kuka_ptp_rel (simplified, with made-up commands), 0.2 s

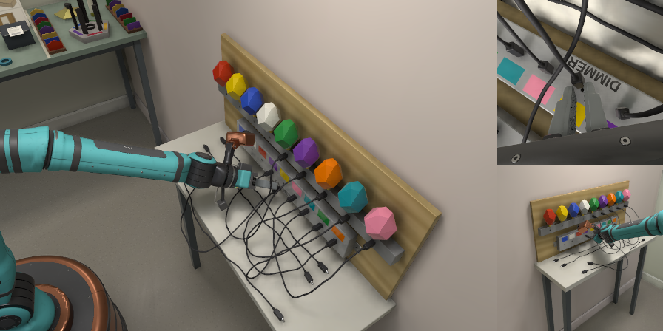R joints -9 8 111 -110 12 69, 883 89 901, 91 -5 -41, -27 69 -67, 11. Camera 682 -624 1761, 13 68 -72, 98 -18 0

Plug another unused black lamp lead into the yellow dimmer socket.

PTP_REL {A1 -1.85, A2 0.58, A3 -0.03, A4 0.60, A5 6.24, A6 -2.78}
GRIP(0.4)
